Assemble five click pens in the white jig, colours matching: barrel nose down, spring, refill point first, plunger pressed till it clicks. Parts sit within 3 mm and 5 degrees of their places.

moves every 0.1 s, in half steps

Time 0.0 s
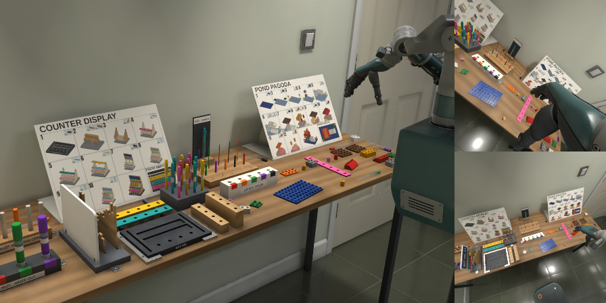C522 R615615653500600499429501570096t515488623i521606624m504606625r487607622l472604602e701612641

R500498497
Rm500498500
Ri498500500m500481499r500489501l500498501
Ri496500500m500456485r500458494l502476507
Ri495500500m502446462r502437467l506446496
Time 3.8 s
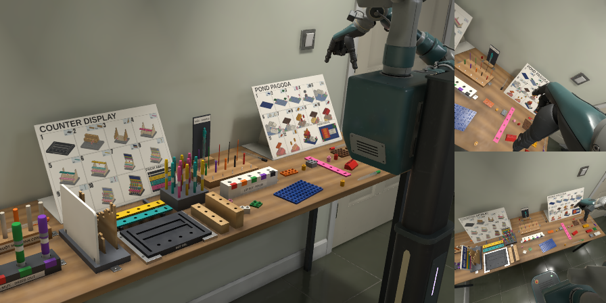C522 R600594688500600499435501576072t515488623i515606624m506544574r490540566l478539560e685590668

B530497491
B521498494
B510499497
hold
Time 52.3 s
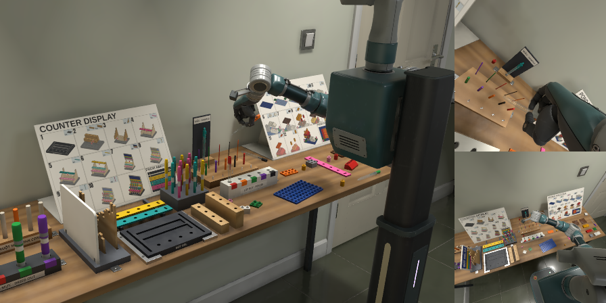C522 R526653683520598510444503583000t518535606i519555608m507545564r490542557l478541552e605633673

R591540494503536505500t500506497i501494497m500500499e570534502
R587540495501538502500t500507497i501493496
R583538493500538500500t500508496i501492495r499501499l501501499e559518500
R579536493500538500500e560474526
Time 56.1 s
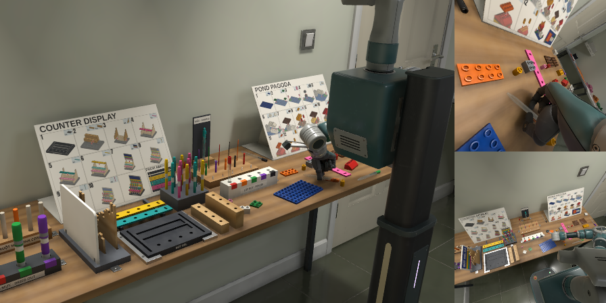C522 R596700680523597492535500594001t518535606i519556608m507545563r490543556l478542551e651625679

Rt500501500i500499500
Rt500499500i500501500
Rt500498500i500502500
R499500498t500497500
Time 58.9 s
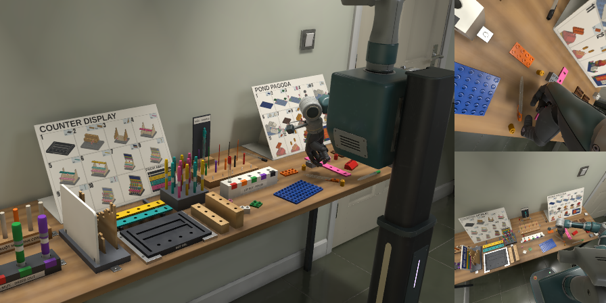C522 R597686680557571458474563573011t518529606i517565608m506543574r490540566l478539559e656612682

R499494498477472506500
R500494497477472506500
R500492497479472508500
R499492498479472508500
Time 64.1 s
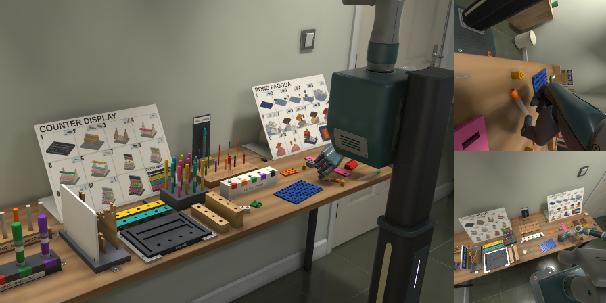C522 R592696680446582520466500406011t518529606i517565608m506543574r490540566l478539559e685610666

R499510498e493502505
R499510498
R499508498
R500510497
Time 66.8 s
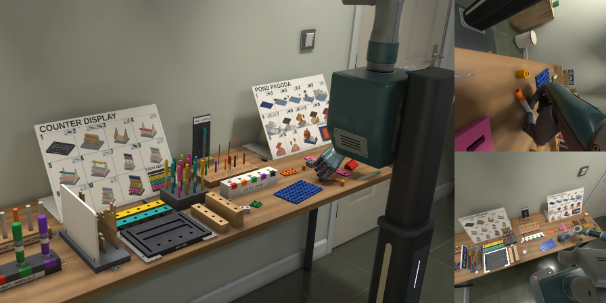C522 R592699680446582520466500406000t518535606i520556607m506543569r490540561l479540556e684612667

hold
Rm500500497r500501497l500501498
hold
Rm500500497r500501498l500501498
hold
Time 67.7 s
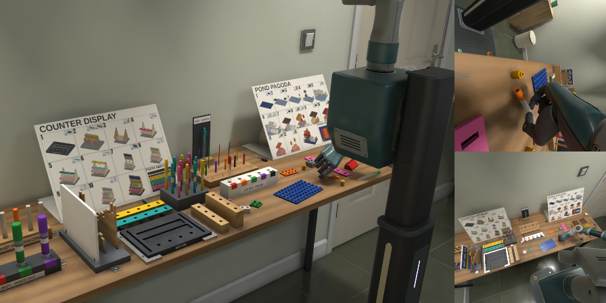C522 R592695680447582519465499406000t518535606i520556608m506544563r490542557l478542551e685610667

R485438493488508496500t500505498i499496498
R479442491481514494500t500504498i500497498
R471454486476518490500m500500501l501499500
R466462487473520490500r500500501
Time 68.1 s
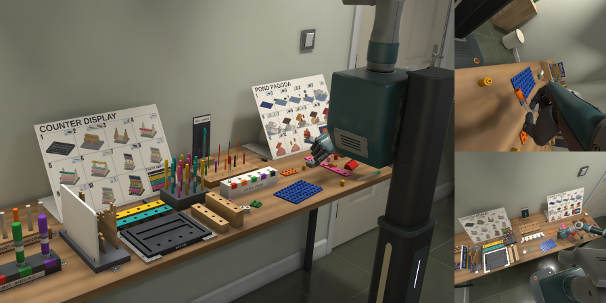C522 R587684678454588512454488412001t518535606i519556608m506545563r490543556l478542551e685607667

R465466485471520491500l501499501
R464470484470520489500
R464474484472520488500
R464478484472518488500
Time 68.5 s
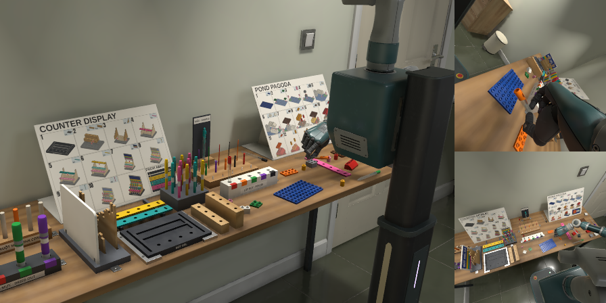C522 R580678675463593499440475424001t518535606i519556608m506545563r490542557l479541552e681610670

R464480484471518486500
R464482484471518486500
R464484484471518486500
R464484484471518486500e472508515
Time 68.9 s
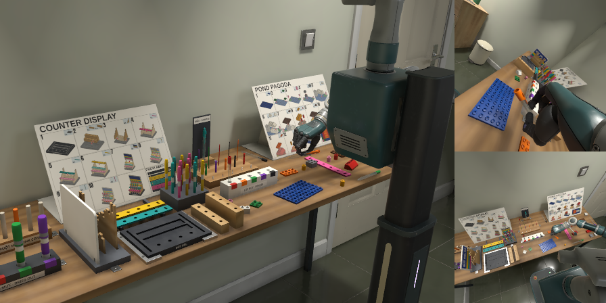C522 R572674671472594482428467439001t518535606i519556608m506545564r490542557l479541552e676613673

R464486484472516485500e470506516
R464488484472516485500
R464488484472516485500
R464488484471516484500
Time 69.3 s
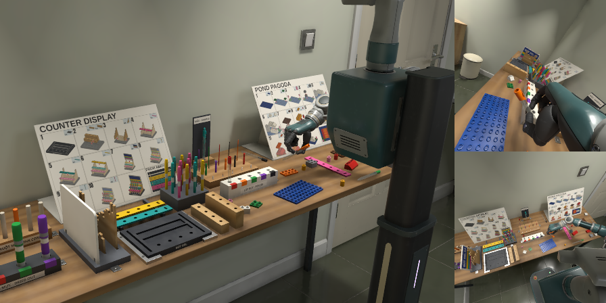C522 R565671667480591465418465456001t518535606i519556608m506545564r490542557l479541552e669615676

R463490482471514484500
R463490482471514484500
R463490482473514482500
R463492482473514482500
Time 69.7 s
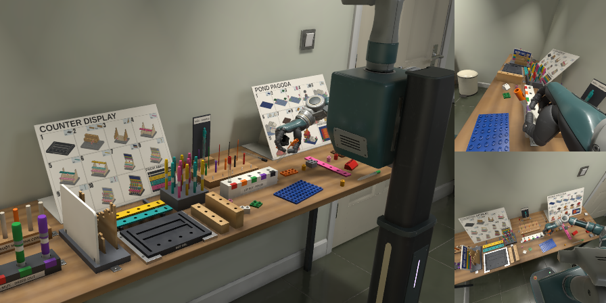C522 R557669663487584447409469472001t518535606i519556608m506545564r490542557l479541552e662618679

R462492480472514481500
R460492482473512480500e459506512
R460492482473512480500e459502512
R457492481473512480500e460504509
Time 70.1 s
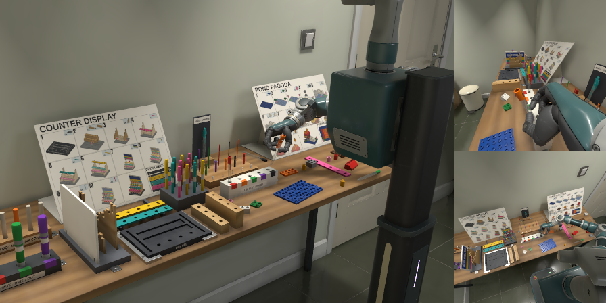C522 R549667659494573432403479487001t518535606i519556608m506545564r490542557l479541552e653619681

R459494480473512480500e459508507
R458494478473512480500e456508507
R452494477473512480500e453508506
R443494474476510480500e443508506
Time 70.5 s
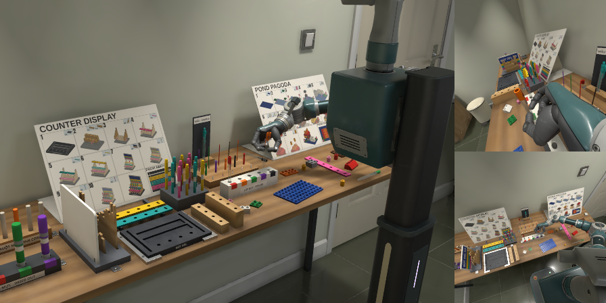C522 R539666655498558419400494498001t518535606i519556608m506545564r490542557l479541552e643621683

R432496470480508482500e433510503
R421500465488506489500e426512499
R417504463e425514494
R436510469e438514492
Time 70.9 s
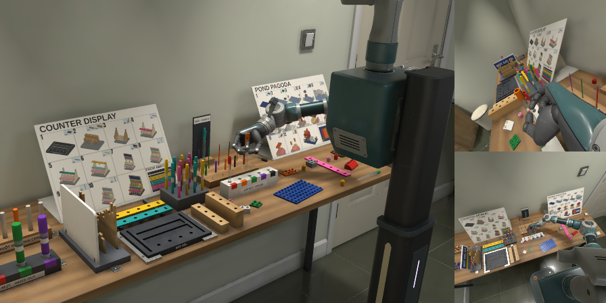C522 R522666648500551414400501501001t518535606i519556608m506545564r490542557l479541552e627623683

R459514480m500500501
R483510490
R497504495
R500500497
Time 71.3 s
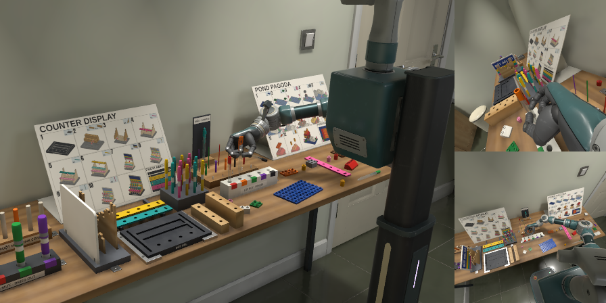C522 R519668646499552414400501501001t518535606i519556608m506545564r490542557l479541552e622625682

hold
hold
R500506497504500499500
R502512496507500500500
R504516495509500499500
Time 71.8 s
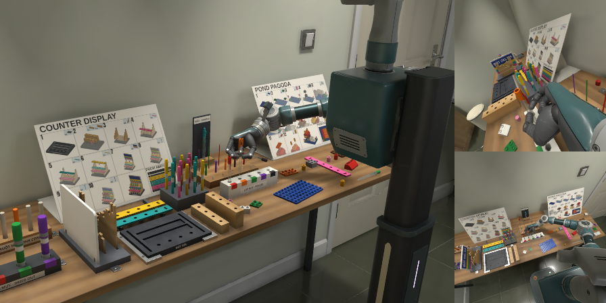C522 R519670646499555416400501501001t518535606i519556608m506545564r490542557l479541552e622624682

R504518495507500500500
R502520496
R500522497
R499522498
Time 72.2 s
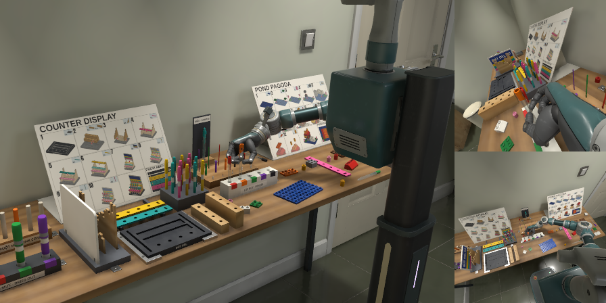C522 R519675646499556417400501501001t518535606i519556608m506545564r490542557l479541552e622626681

R499522498
R500524497
R500528497
R500528497
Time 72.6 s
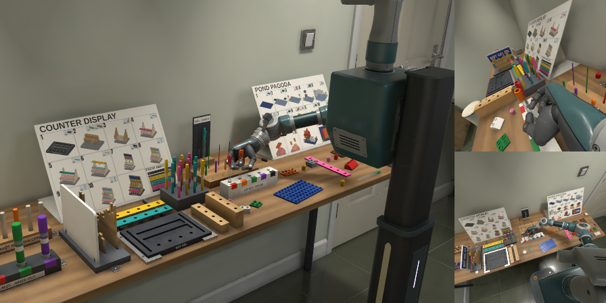C522 R519680646499556417400501501001t518535606i519556608m506545564r490542557l479541552e621629679

R499526496502500499500
R500514497
R500504497
hold
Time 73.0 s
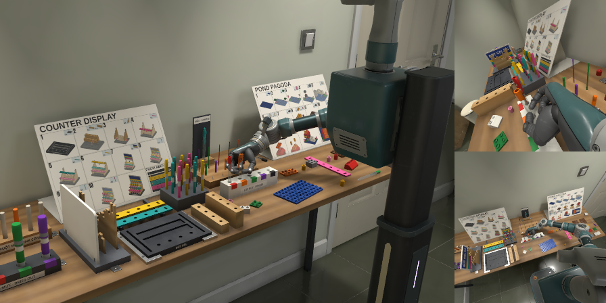C522 R519683646500557418400501501001t518535606i519556608m506545564r490542557l479541552e621631678

hold
Rt500502499i500498499
Rt500500501i500499500
Rt500499500i500501500
Rt500498500i500502500
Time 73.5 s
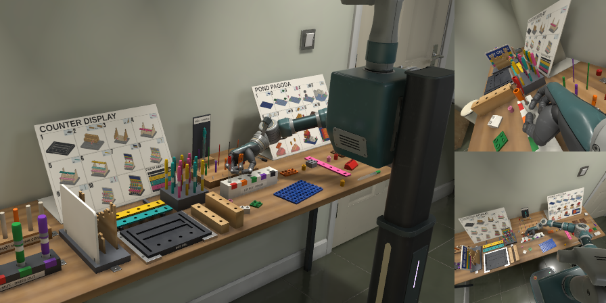C522 R519683646500557418400501501002t518534606i519557608m506545564r490542557l479541552e621631678

Rt500497500i500503500
Rt500497500i500503500
Rt500492501i499509500m500499504r500498502l500499502
Rt500494501m500500506r500498504l500499504
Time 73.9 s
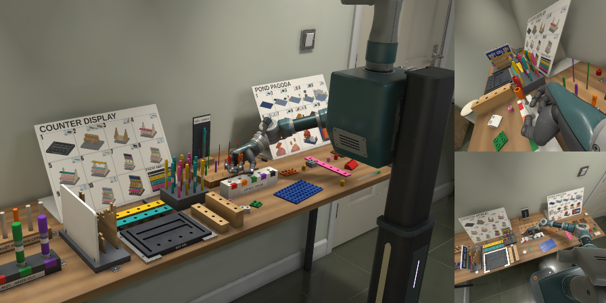C522 R519683646500557418400501501012t518527607i518564608m506544567r490541559l479540553e621631678

Rt500497500i499506500m500500506r500497504l500499503
Rm500500505r500500505
R500496507m500499504r500500504l500500502e495494503
R501492522r500501503e493490505
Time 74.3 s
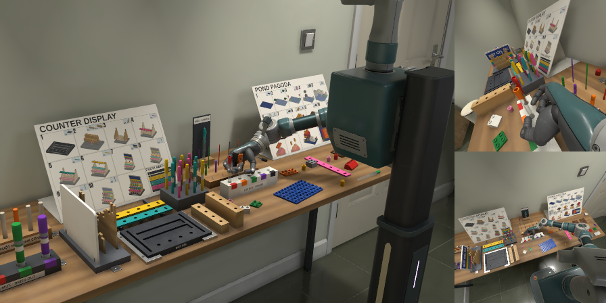C522 R519683647500557418400501501015t518526607i517568608m506543573r490540564l478540557e621631679

R505482531t500501500i500499500r500500502l500499503
R512470528t500504499i501496499m500500499r499500500
R534464525497502495500t500501500i500499500m500500501r500500501
R562468522491506487500t500504499i500496499m500500499r500500499
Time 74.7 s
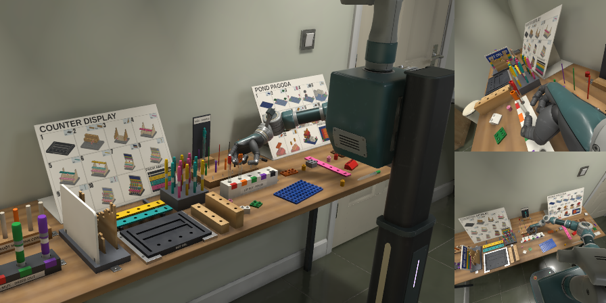C522 R525676654500555417400504502011t518528606i518566608m506543574r490540566l478539559e624627681

R579478522484512474500t499500500i500499500m500500501r500500501l501500501e566466517
R580488520477518460500t499501499i500498499r499500500l501500500e558462516
R572494518471522452500t500499500i500501500r500500501e551464510
R568498516470524450500e546468507
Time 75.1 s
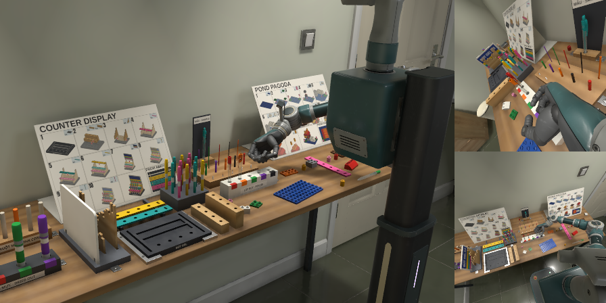C522 R542674658501539408407535513010t517529606i518565607m506543574r490540566l479539559e638619684

R565500515473526451500e541468506
R564502514474526450500t500500501
R562502512474526450500
R561502513475528451500
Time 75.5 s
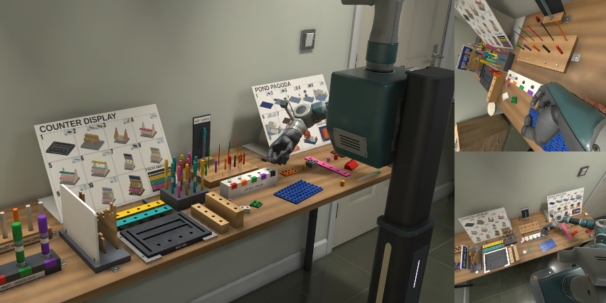C522 R555673662493521402431570520010t517529607i518565607m506543574r490540566l479539559e647612684

R559502515475528451500
R558504513475528451500
R557504511477528450500
R557504511477530450500e529472496
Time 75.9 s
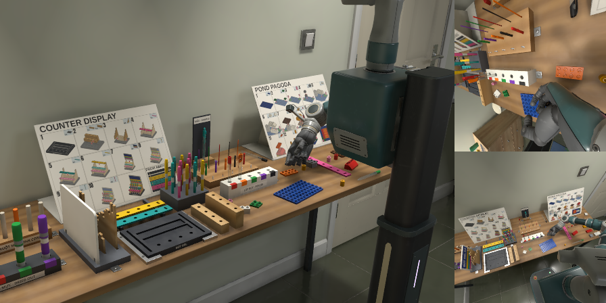C522 R567674665477509403466593516010t517529607i518565607m506543574r490540566l479539559e656607683

R555504512480530451500
R555504512480530451500l500500501
R555504512481532449500
R555504512481532449500
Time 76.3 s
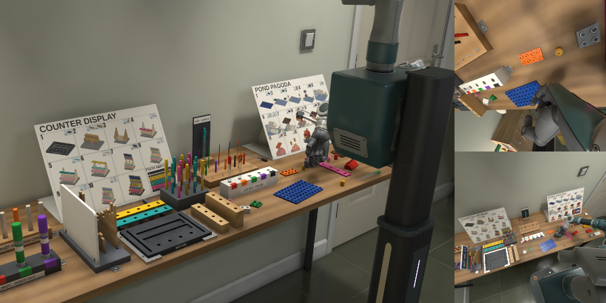C522 R579675669457507410506600505010t517529607i518565607m506543574r490540566l479539560e663602682

R552504512481532449500
R552506512483532451500
R552506512484532450500
R554506511484532450500e515484494
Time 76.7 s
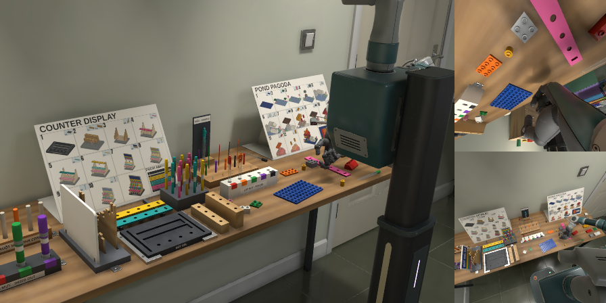C522 R590677672440516421542590487010t517529607i518565607m506543574r490540566l479539560e668599680

R552506512484532450500e519484492
R554506514486534449500e524496488
R555508512486534449500
R555508512487534450500
